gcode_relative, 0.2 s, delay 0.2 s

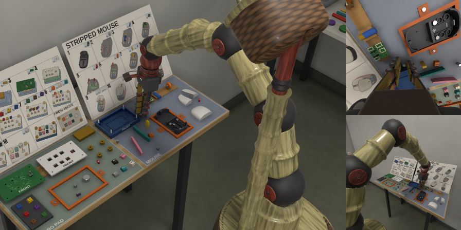R 662 71 28, 2 10 -99, -98 19 0, 20. Base. Camera -556 874 1327, 59 -46 -67, -57 -82 6

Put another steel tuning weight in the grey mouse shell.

G91 G1 X0.0 Y0.0 Z0.0 A0.0 B0.0 C0.0 S7.5
